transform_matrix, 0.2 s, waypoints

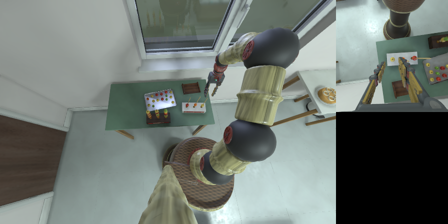R 540 -27 282, -26 -4 -97, -14 99 0, 42. Base. Camera 33 201 1083, 35 6 -93, 18 -98 0
matrix: -0.955 -0.143 -0.259 0.540 -0.137 0.990 -0.042 -0.027 0.262 -0.004 -0.965 0.282; gripper: 0.042
base: 0.000 0.000 0.000

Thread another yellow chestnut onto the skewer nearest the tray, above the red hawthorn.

matrix: -0.956 -0.117 -0.269 0.557 -0.112 0.993 -0.037 -0.008 0.271 -0.005 -0.962 0.293
